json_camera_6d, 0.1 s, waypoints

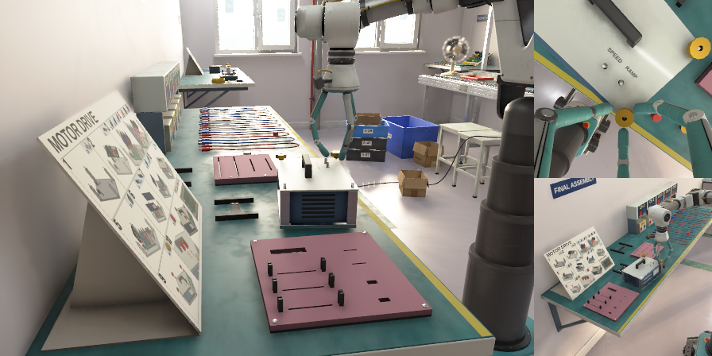R 165 -59 991, 1 95 32, -27 -31 91, 35, tips 0 -24 199, 20 12 200, -20 12 199. Base. Camera 361, -1 -95 -32
{"arm": {"position": [0.165, -0.059, 0.991], "rotation": [-0.962, 0.096, -0.255, -0.272, -0.306, 0.912], "gripper": 0.035, "thumb": [0.000, -0.024, 0.199], "index": [0.020, 0.012, 0.200], "middle": [-0.020, 0.012, 0.199]}, "base": [0.000, 0.000, 0.000]}

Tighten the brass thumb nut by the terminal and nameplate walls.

{"arm": {"position": [0.166, -0.060, 0.993], "rotation": [-0.408, 0.300, -0.862, -0.913, -0.123, 0.389], "gripper": 0.033, "thumb": [0.000, -0.023, 0.199], "index": [0.020, 0.012, 0.200], "middle": [-0.021, 0.012, 0.199]}, "base": [0.000, 0.000, 0.000]}
